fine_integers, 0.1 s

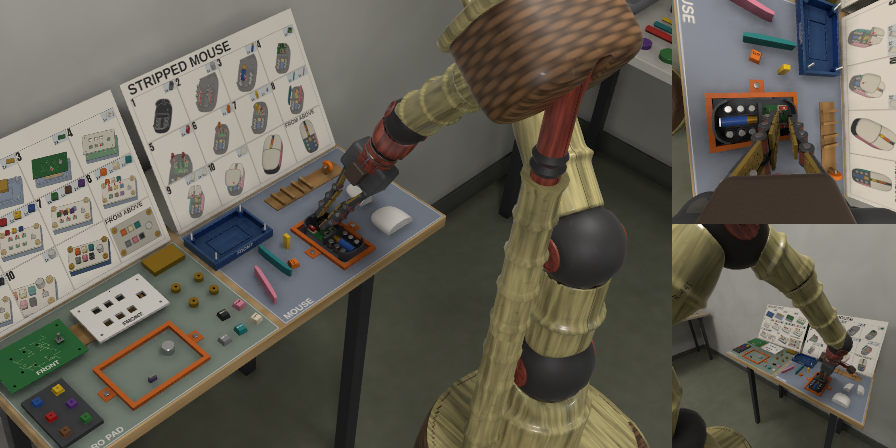R 606 -6 39, 34 32 -89, 90 15 40, 15. Base. Camera -556 874 1327, 59 -46 -67, -57 -82 6
60561,-612,3937,18671,23321,7289,1538,0,0,0

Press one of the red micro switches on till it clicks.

60505,-626,4169,18660,23323,7290,1541,5,-2,0
